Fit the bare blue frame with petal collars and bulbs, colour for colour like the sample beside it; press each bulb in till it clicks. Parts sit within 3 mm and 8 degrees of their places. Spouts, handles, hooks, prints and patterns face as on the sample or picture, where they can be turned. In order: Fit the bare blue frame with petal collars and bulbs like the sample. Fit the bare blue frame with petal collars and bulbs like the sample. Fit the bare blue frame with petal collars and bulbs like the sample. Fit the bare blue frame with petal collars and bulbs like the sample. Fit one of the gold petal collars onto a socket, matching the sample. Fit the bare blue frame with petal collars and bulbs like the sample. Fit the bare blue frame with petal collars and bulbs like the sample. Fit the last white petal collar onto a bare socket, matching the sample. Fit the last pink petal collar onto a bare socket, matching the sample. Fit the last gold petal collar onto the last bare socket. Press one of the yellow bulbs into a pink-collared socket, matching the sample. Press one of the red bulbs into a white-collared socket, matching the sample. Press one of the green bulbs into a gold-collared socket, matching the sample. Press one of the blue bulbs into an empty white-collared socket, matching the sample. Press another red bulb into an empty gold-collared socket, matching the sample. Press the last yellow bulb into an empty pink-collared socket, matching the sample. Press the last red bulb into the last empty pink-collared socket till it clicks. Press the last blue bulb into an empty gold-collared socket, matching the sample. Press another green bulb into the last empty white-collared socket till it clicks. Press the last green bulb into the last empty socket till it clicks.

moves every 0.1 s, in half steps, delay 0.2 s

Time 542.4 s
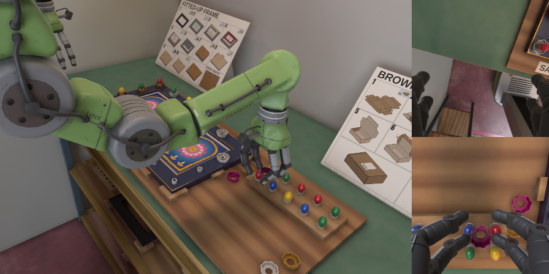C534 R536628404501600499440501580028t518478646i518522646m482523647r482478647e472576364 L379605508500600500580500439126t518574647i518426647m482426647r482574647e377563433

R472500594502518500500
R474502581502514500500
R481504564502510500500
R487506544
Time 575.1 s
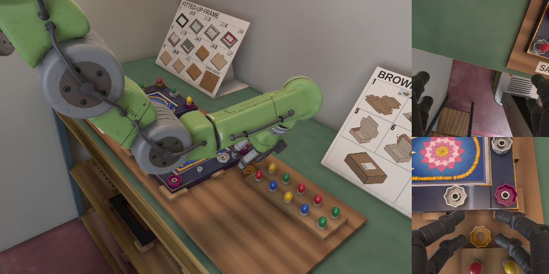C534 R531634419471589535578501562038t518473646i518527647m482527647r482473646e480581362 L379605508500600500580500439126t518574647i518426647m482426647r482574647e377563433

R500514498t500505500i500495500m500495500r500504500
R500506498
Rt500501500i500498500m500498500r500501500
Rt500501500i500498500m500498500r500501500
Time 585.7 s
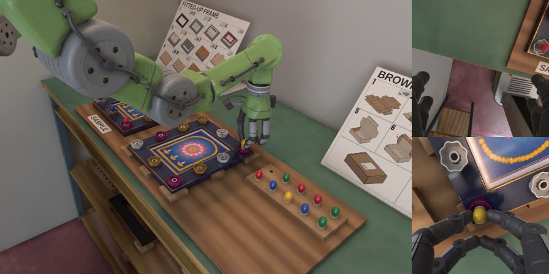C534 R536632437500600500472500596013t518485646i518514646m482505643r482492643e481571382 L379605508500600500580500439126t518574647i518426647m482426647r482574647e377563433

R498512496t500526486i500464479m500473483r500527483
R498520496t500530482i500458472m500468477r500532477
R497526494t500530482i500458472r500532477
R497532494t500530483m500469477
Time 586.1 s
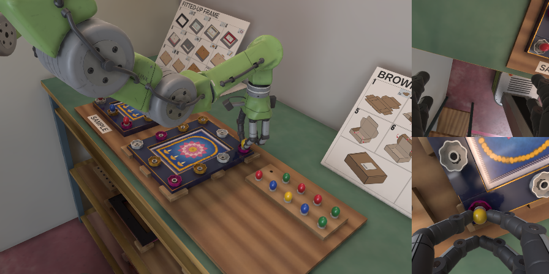C534 R536632437501600500472500596011t518487645i518513645m482503642r482494642e481571382 L379605508500600500580500439126t518574647i518426647m482426647r482574647e377563433

R497536494i500458472
hold
hold
hold
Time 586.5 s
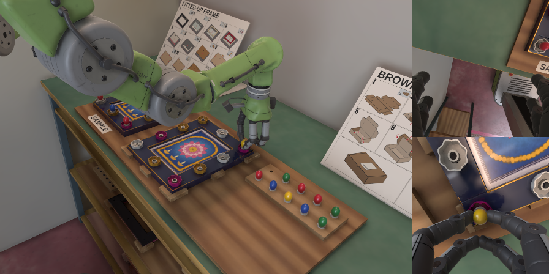C534 R536633437500600501472500596010t519487644i518514645m482503642r482494642e482570382 L379605507500600500580500439126t518574647i518426647m482426647r482574647e377563434

R497522494t500516493i500476489m500483490r500518490
R498512496t500501500i500499500m500499500r500501500
R498506496t500499500i500500501m500501500r500499500
R500500496t500499500i500501500m500501500r500499500
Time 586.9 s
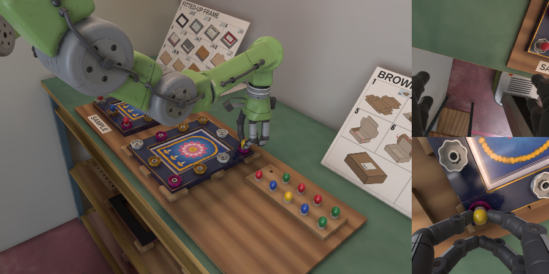C534 R536633437500600500472500596012t519486645i518514645m482504642r482493643e482570382 L379605508500600500580500439126t518574647i518426647m482426647r482574647e377564434

R500496498t500499500i500501500m500501500r500499500
R498492498t500498500m500501500r500499500
R498482496i500501499
R498472496t500499499
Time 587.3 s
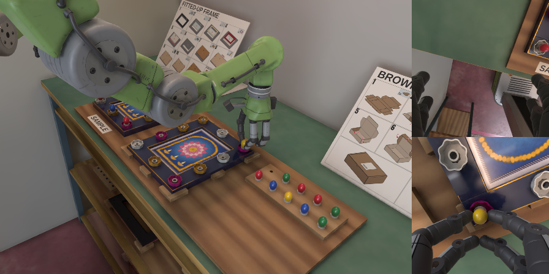C534 R536632437500600500472500596017t519484645i518517646m482506643r482491643e481571382 L379605508500600500580500439126t518574647i518426647m482426647r482574647e377563433

R501464490t500501500
R504462479t500500501i500501501m500508502r500495501
R511470455t500499501i500502501m500511502r500492502
R516482428t500497502m500511503r500492503
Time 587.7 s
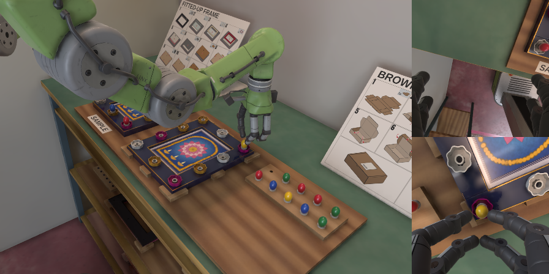C534 R536625435500600500472500596018t519483645i518517645m482507643r482490643e481571381 L379605508500600500580500439126t518574647i518426647m482426647r482574647e377563433

R520494409i500502501m500508502r500494502
R522500405t500498501
R519510417498502500500m500503501r500498501
R515518436r500498501
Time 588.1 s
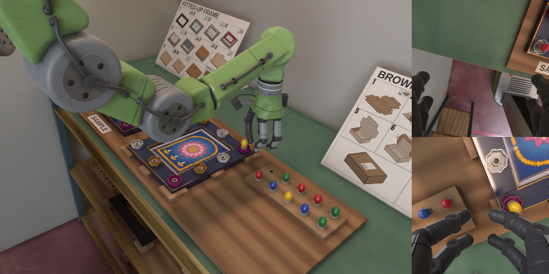C534 R540623418500600500472500596023t519480647i518520646m482518646r482482646e480574371 L379605508500600500580500439126t518574647i518426647m482426647r482574647e377563433

R508522461
R504522481
R501512494500500500500
hold
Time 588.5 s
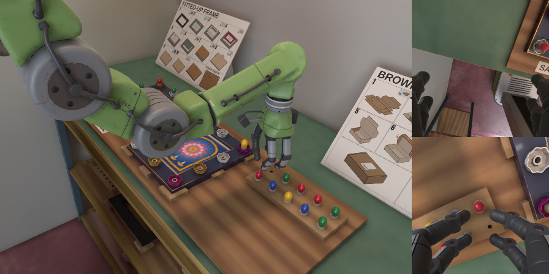C534 R543628409500600500473500596024t519480647i518520646m482520647r482480647e479577367 L379605508500600500580500439126t518574647i518426647m482426647r482574647e377563433

hold
hold
hold
R498514498
R498528498
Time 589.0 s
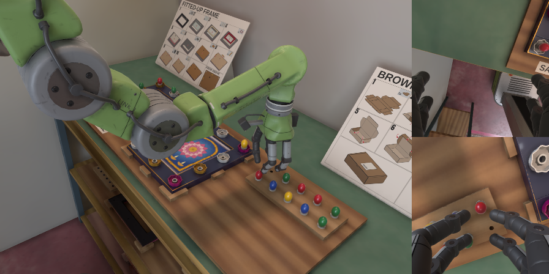C534 R543628409500600500473500596024t519480647i518520646m482520647r482480647e479577367 L379605508500600500580500439126t518574647i518426647m482426647r482574647e377563433

R498530500
R500526498
R500518498
R498510498
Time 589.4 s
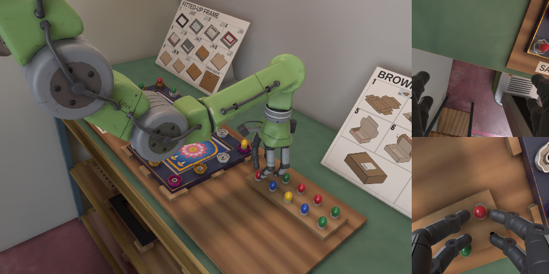C534 R543634409500600500473500596024t519480647i518520646m482520647r482480647e478578367 L379605508500600500580500439126t518574647i518426647m482426647r482574647e377563433

hold
hold
R500498498t500503500i500497500m500497500r500503500
Rt500505500i500495500m500495500r500506500
Rt500505500
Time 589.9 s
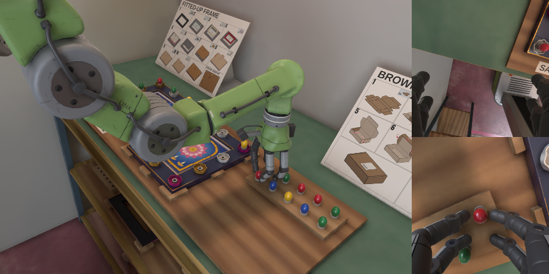C534 R543636409500600500473500596024t519480647i518520646m482520647r482480647e478578366 L379605508500600500580500439126t518574647i518426647m482426647r482574647e377563433

Rt500504500i500495500m500495500r500505500
Rt500504498i500495498m500495498r500505498
Rt500507497i500490496m500491496r500509496
Rt500509496i500487494m500489495r500512494
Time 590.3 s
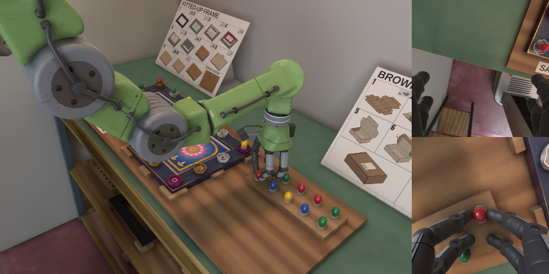C534 R543635409500600500473500596015t519485647i518516647m482514647r482486647e478578366 L379605508500600500580500439126t518574647i518426647m482426647r482574647e377563433

R498496498r500509496
R498490498t500509497i500487495r500506498
R498476498500498500500
R496462500i500488496
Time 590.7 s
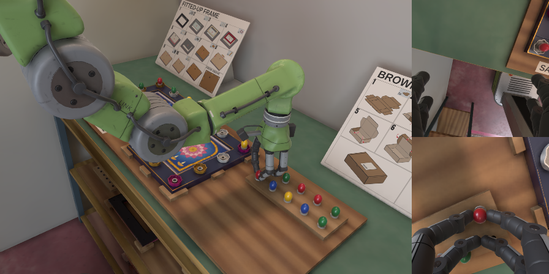C534 R543635409500600500473500596013t519486646i518514646m482507643r482494643e478578366 L379605508500600500580500439126t518574647i518426647m482426647r482574647e377563433

R479448506500498500500
R457438513500496500500
R430448522500494500500
R409466530500492502500
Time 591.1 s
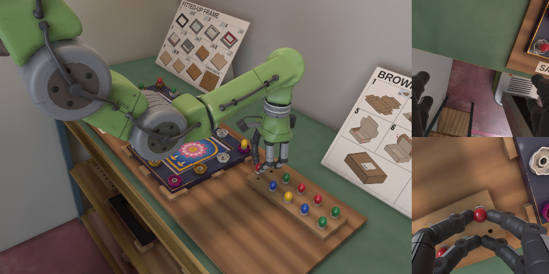C534 R540626410501600500471500596013t519486646i518515646m482507643r482494643e476577367 L379605508500600500580500439126t518574647i518426647m482426647r482574647e377563433

R395486535498490502500
R391496538498490502500
R391500538500490502500
R393500536500488502500
